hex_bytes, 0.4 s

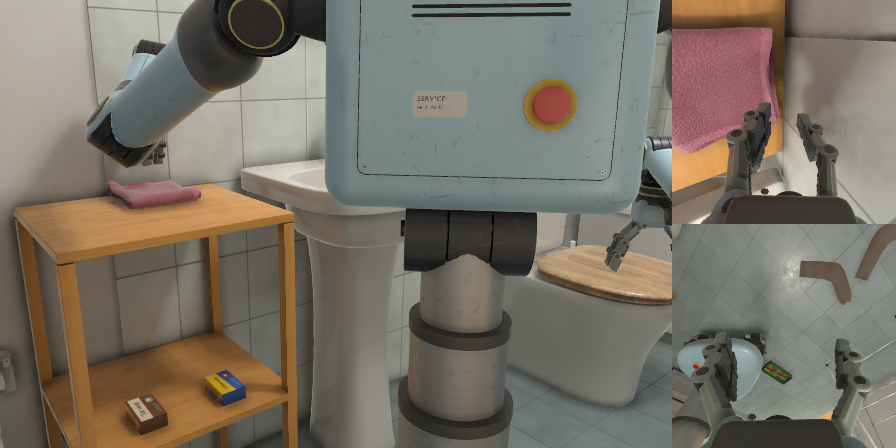R 616 381 1064, 0 100 0, 99 0 -13, 104. L -419 186 1266, -24 90 38, -53 -44 72, 32. Camera 1075, 0 26 97, 100 0 0

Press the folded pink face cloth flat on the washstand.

8008008008008008000007677F788B97981ACE3B11
